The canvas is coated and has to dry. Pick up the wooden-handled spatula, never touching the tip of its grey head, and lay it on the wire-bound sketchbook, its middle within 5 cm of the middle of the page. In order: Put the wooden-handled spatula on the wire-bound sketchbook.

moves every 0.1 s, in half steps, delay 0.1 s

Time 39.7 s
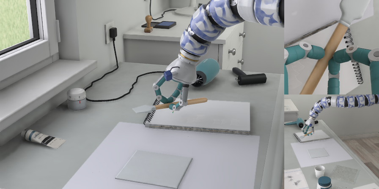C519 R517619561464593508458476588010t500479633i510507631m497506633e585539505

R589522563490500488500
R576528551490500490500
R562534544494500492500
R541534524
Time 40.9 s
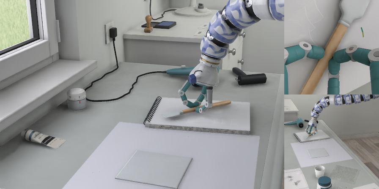C519 R537629577472596501457486589010t500479633i510507631m497506633e599539529

R530492511
R535496513
R532500511e525498517
R524502507e523496517
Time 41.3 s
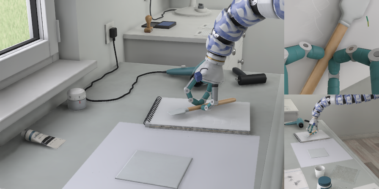C519 R542628579472596501457486589010t500479633i510507631m497506633e602539529

R516504503
R508502500
hold
hold
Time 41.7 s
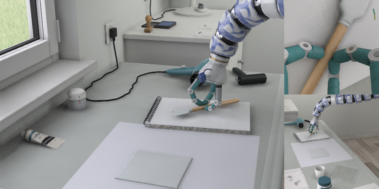C519 R545629580472596501457486589010t500479633i510507631m497506633e605538531

hold
R502500498
R502504498
R502508498
R502510498
R504512498
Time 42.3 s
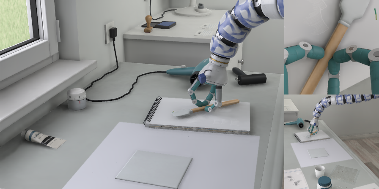C519 R545630580472596501457486589010t500479633i510507631m497506633e605539531

R504512498
R504512498
R502496498
hold
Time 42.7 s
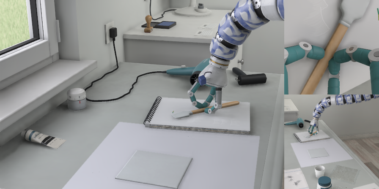C519 R545631580472596501457486589010t500480633i510507632m497507633e605540532

hold
hold
hold
hold
